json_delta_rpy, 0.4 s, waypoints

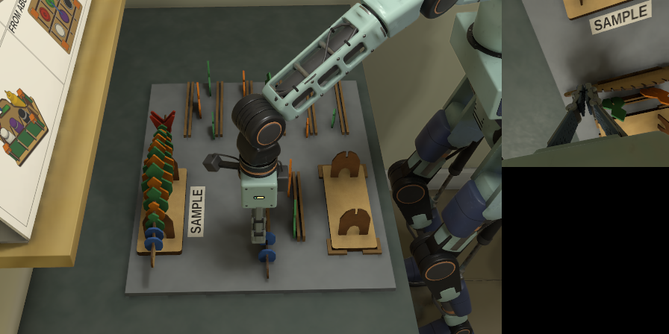R 585 342 82, 0 -1 -100, -8 -100 1, 3. Base. Camera 672 1150 1097, -6 -69 -72, -99 10 -1

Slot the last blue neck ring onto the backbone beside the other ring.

{"arm": {"position": {"x": -0.7, "y": 5.1, "z": -3.5}, "rotation": {"roll": -4.1, "pitch": 0.4, "yaw": 0.1}, "grip": 0.00}}
